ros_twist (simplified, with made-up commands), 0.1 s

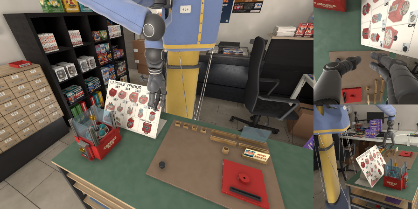R 630 -232 246, -9 2 -100, -90 42 9, 22, tips 0 -23 177, 15 21 178, -15 21 178. Base. Camera 1244 -208 650, -84 -4 -55, -3 100 -2

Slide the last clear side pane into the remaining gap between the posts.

twist: {linear: {x: 0.017, y: 0.280, z: -0.026}, angular: {x: 0.03, y: 0.01, z: 0.05}}
gripper: {position: 0.022}
thumb: {thumb_x: 0.000, thumb_y: 0.000, thumb_z: 0.000}
index: {index_x: 0.000, index_y: 0.000, index_z: 0.000}
middle: {middle_x: 0.000, middle_y: 0.000, middle_z: 0.000}
cmd_vel: {linear: {x: 0.000, y: 0.000}, angular: {z: 0.00}}
